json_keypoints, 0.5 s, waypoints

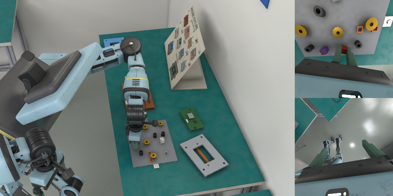R 328 -281 347, 0 0 -100, 0 -100 0, 110. L 436 192 25, 0 0 -100, 20 -98 0, 16. Base. Camera 785 -789 1337, -21 68 -70, 96 29 0
{"right": {"points": [328.2, -280.9, 466.9, 328.3, -215.9, 346.9, 328.3, -345.9, 346.9]}, "left": {"points": [435.9, 192.1, 144.8, 440.0, 174.9, 24.8, 432.9, 209.7, 24.8]}, "base": [0.0, 0.0, 0.000]}

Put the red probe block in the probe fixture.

{"right": {"points": [328.2, -280.8, 467.0, 328.3, -215.8, 347.0, 328.3, -345.8, 346.9]}, "left": {"points": [434.1, 197.4, 165.1, 436.8, 187.8, 45.1, 432.8, 207.4, 45.1]}, "base": [0.0, 0.1, 0.000]}
